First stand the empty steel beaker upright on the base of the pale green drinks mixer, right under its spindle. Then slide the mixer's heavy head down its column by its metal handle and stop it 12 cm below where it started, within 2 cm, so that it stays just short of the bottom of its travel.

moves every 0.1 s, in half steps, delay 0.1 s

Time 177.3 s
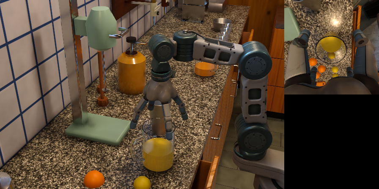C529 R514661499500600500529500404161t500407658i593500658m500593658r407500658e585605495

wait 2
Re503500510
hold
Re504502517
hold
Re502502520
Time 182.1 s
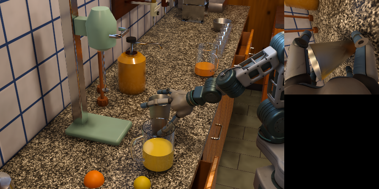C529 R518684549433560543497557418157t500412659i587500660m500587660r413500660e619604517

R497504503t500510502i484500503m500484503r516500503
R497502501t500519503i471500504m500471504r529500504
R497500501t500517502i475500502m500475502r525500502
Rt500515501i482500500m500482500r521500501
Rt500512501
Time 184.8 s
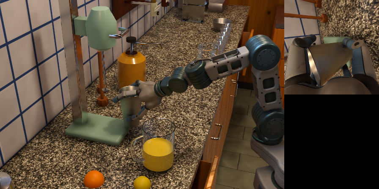C529 R487674548431561540502556417114t500426660i559500663m500559663r431500661e597607515

Ri494499500r514498501
Ri494499500r514498501
Ri494498500r514498501
R496500498i494498500r514498501
R490500498i494498500r514498501
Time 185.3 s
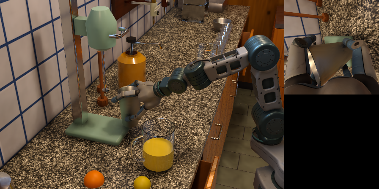C529 R487674548430560540502557418114t500426660i559500663m500559663r431500661e597607515

R477502497i494498500r514498501
R466504499i494498500r514498501
R453504498i494498500r514498501
R448502496i494498500m501493499r514498501
R446500495500500500500i494498500m501493499r514498501
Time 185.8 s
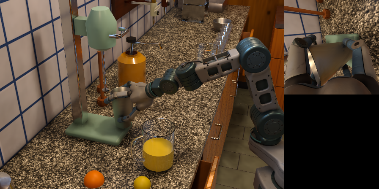C529 R478675548430560539502556417114t500426660i559500663m500559663r431500661e590608514

R446500495i494498500m501493500r514498501
R450502497i494498500m501493500r514498501
R456502497t500509501i494498500m501493500r514498501
R467504497i494498500m501493500r514498501
R477508497i494498500m501493500r514498501e480516501
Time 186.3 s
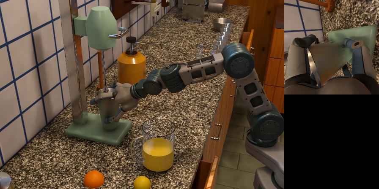C529 R465676547431560539502556417114t500426660i559500663m500559663r431500661e577612513

R489510500i494498500m501493500r514498501
R497506501i494498500m501493500r513498501
R501502498i494498500m501493500r513498501
R501502498i494498500m501493500r513498501
Ri494498500m501493500r513498501
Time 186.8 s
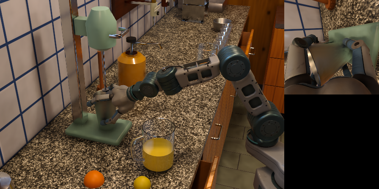C529 R463678547430560539502557418114t500426660i559500663m500559663r431500661e574615513

Ri494498500m501493500r514498501
Ri494498500m501493500r514497501
Rt500507501i495498500m501495500r510498501
R500502500t500502500i498499500m500498500r503499500
R500504500t500499500i501500500m500501500r499500500
Rt500497501i503500501m500503501r497500501
R503502499t500496501i505500501m500505501r496500501
Rt500487499i524500499m500522499r485500499
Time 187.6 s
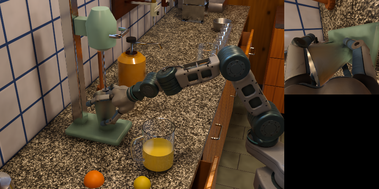C529 R463678547430560540502557418121t500421660i561500663m500561663r426500661e574615513

Rt500485498i526500497m500525497r481500497
Rt500486497i523500495m500523495r480500495
Rt500495499i513500496m500514496r490500497
Rt500501500i508500497m500509497r499500499
Rm500505498
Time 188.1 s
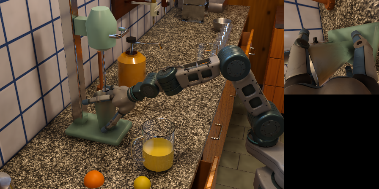C529 R463678547430560539502556418161t500404657i590500659m500589659r404500657e574615513

hold
R505496498r501500500
R511490494i501500499
R520482489
R530474484t500501500i499500500r501500500
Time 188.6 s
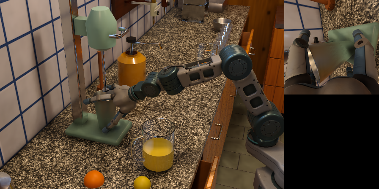C529 R464677546430560539502557418161t500406658i593500658m500593658r407500658e576614513

R540458477t500504501i494500502m500494502r506500502
R547442474t500505500i496500500m500496500r504500500
R553430472i497500499r504500499
R554420473502498501500t500500499i499500500m500499500r501500500
R553412476502498505500t500507502i488500503m500488503r512500503
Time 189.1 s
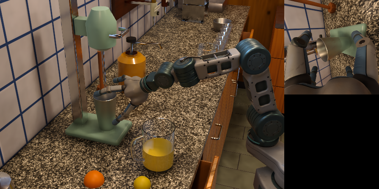C529 R476663540430560539502557418158t500412658i588500658m500588658r412500658e588608511

R553408481503496508500t500510500i491500500m500491500r509500500
R551404486506494511500t500510499i492500498m500492498r509500498
R549402490507492514500t500507499i495500498m500495498r506500498
R547400491508492516500t500510499i492500499m500493499r509500499
R547400491507492516500t500511500i489500500m500490500r511500500
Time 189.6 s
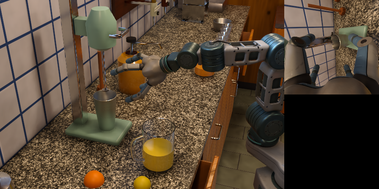C529 R489638535422550538500561421135t500424658i577500658m500577658r424500658e608604512

R540400493507492516500t500511500i489500500m500490500r512500500
R532400496507492516500t500512500i489500500m500490500r511500500e539502516
R519400501507492516500t500511500i489500500m500490500r511500500e525500513
R508398508508492518500t500511500i489500500m500490500r512500500
R499408508507494516500t500512500i489500500m500489500r512500500
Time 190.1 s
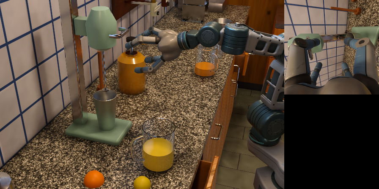C529 R498611534413536535497566425101t500442658i561500658m500562658r441500658e621605516

R494422504505494513500t500512500i488500500m500489500r512500500
R496442505504496510500t500512500i488500500m500488500r512500500
R497464503503496508500t500513500i488500500m500488500r512500500
R497482501500498504500t500506500i487500500m500487500r512500500
Rt500506499i494500499m500487499r506500499
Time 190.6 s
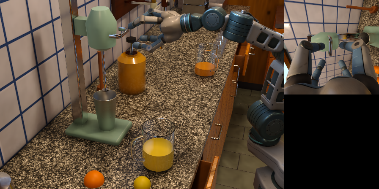C529 R497595535409526532494568427065t500462658i543500658m500546658r459500658e621605515

R500500500i494500499m500493499r505500499
Rt500502499
Rt500505498i490500497m500492497r509500497
R496502500t500502500i497500499m500496499r503500499
R488504504t500505498i492500497m500490497r508500497
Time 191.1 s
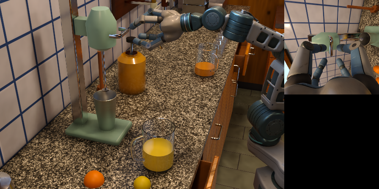C529 R497594536409526532494568427047t500467656i533500656m500533656r468500656e621605515

R477506508t500497501i503500501m500503501r496500501
R465508512i503500502m500504502r496500502
R460510514t500497502m500505502
R462510514t500499501
R472508510
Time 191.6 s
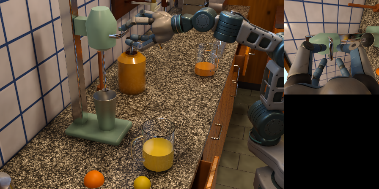C529 R489597538409526532494568427050t500465657i534500657m500534657r466500657e615604514

R482504506
R490502503
hold
hold
R500500500t500506500i494500500m500495500r505500500
Rt500512500i488500500m500489500r511500500
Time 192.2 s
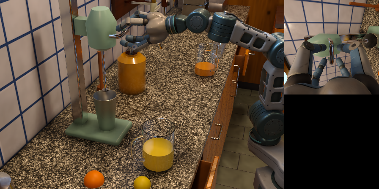C529 R485597540409526532494568427050t500465657i535500658m500534657r465500657e611604514

Rt500512500i488500500m500488500r512500500
Rt500508500i489500500m500489500r512500500
Rt500505500i494500500m500495500r505500500
Rt500501500i499500500m500499500r501500500
Rt500507497i491500495m500491496r509500496
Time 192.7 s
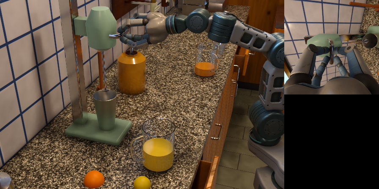C529 R485597540409526532493568427025t500478658i522500658m500522658r478500658e611604514

Rt500512494i482500490m500482491r517500491
Rt500513493i480500489m500480489r520500489
Ri482500490m500482490r518500490
Rt500513494i481500490m500481490r519500490
Rt500514492i479500488m500480488r521500488
Ri478500488m500479488
hold
R503502499r521500488
R503504499
R503512499
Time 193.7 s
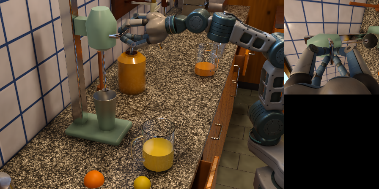C529 R485598540409526532494568427020t500481656i519500656m500519656r481500656e611604514

R503524499
R503540499
R503552499
R503560499
R503564499
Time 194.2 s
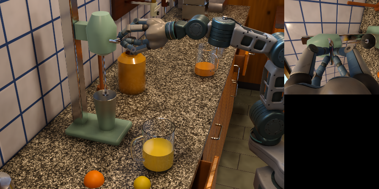C529 R485603540409525532493568427020t500480656i518500656m500519656r480500656e613604514

R503566499
R503568499
R503568499
R503564499t500514493i479499488r522499487
R503556499
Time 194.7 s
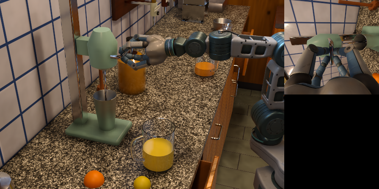C529 R485618540409525532493568427020t500480656i518500656m500519656r480500656e616604515

R503546499
R503536499
R503524499
R503516499
hold
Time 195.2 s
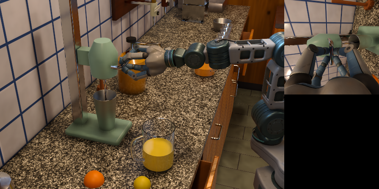C529 R485627540409525532493568427020t500480656i518500656m500519656r481500656e615604515

Ri479499488r522499487
Ri479499488m499480488r522499487
Ri479499488m499480488r522499487
Rt500511495i484499492m499484492r517499491
Rt500504499i495500498m500495498r506500498
R505506498t500499500i501500500m500501500r499500500
Rt500497500i503500500m500503500r497500500
R505504498t500495499i505500499m500505499r496500499
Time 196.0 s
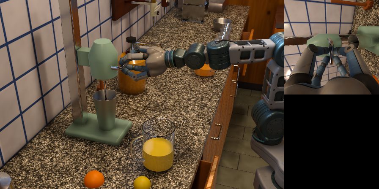C529 R485627540409525532493568427023t500478657i520500657m500520657r478500657e615604515

R508502497t500487499i515500500m500514500r487500499
R513498495t500486500i513500501m500512501r487500500
R527492492t500491501m500509501r489500500
R541488484t500498501m500504501r497500501
R558484481t500502501
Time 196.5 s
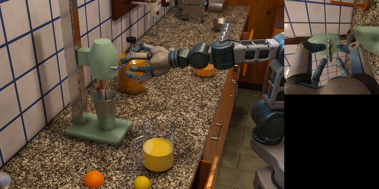C529 R490627538409526532494568427051t500463657i534500657m500533657r464500657e619604515

R566482477
R567480478r501500500e558506528
R560482479
R547486485
R528494490
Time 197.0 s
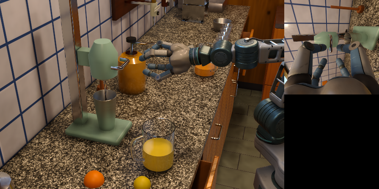C529 R506622533409526532493568427050t500465658i534500657m500534657r465500657e633606520

R510498496
hold
hold
hold
hold
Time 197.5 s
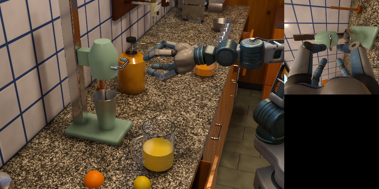C529 R508621531409526532494568427050t500465658i534500657m500534657r465500657e636607522

hold
hold
hold
hold
hold
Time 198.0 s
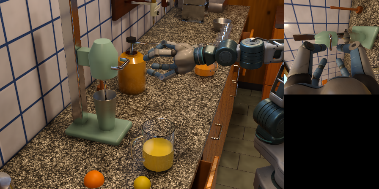C529 R508621531409526532494568427050t500465658i534500657m500534657r465500657e636607522

hold
hold
hold
hold
hold
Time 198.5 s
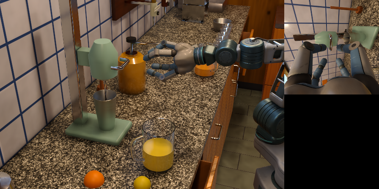C529 R508621531409526532494568427050t500465658i534500657m500534657r465500657e636607522

done
